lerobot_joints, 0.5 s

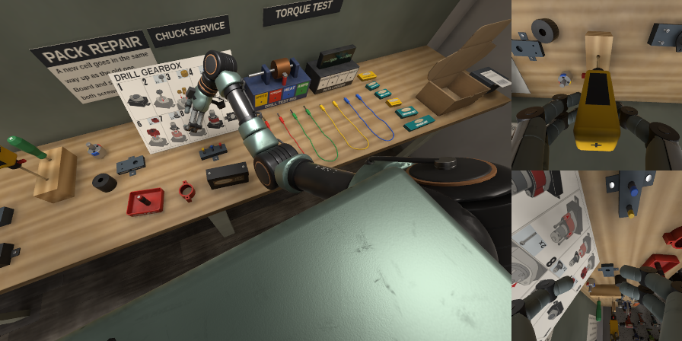R joints 42 -9 72 28 -96 -157, 656 -29 156, 20 59 -78, -97 22 -9, 56, tips 0 -37 135, 12 36 136, -12 36 136. L joints 59 29 59 25 -99 -109, 692 480 254, 38 -3 -92, 9 100 0, 36, tips 0 27 145, 12 -26 146, -12 -26 146. Torso joints 767. Base. Camera 115 -27 651, 44 -22 -87, -45 -89 0
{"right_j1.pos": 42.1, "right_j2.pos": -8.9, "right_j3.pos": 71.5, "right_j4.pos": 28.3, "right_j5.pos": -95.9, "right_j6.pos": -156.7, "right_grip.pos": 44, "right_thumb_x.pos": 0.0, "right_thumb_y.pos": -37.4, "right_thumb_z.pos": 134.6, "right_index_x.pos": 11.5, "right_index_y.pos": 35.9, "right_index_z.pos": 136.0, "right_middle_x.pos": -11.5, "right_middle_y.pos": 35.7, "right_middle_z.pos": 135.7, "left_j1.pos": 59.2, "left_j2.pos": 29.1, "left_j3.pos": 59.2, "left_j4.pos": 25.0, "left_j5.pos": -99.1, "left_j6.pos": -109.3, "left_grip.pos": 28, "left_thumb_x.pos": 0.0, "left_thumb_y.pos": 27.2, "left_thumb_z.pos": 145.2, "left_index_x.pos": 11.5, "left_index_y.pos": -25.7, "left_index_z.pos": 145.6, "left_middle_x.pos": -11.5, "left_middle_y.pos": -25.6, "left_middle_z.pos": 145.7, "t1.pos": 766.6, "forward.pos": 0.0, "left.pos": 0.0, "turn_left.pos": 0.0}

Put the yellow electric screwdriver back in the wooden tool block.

{"right_j1.pos": 42.1, "right_j2.pos": -8.9, "right_j3.pos": 71.6, "right_j4.pos": 28.3, "right_j5.pos": -95.9, "right_j6.pos": -156.7, "right_grip.pos": 45, "right_thumb_x.pos": 0.0, "right_thumb_y.pos": -38.3, "right_thumb_z.pos": 135.1, "right_index_x.pos": 11.5, "right_index_y.pos": 35.9, "right_index_z.pos": 135.5, "right_middle_x.pos": -11.5, "right_middle_y.pos": 35.3, "right_middle_z.pos": 135.1, "left_j1.pos": 54.1, "left_j2.pos": 29.1, "left_j3.pos": 58.9, "left_j4.pos": 26.2, "left_j5.pos": -93.9, "left_j6.pos": -109.4, "left_grip.pos": 17, "left_thumb_x.pos": 0.0, "left_thumb_y.pos": 0.4, "left_thumb_z.pos": 135.2, "left_index_x.pos": 11.5, "left_index_y.pos": -4.6, "left_index_z.pos": 138.6, "left_middle_x.pos": -11.5, "left_middle_y.pos": -5.3, "left_middle_z.pos": 139.4, "t1.pos": 766.7, "forward.pos": 0.0, "left.pos": 0.0, "turn_left.pos": 0.0}
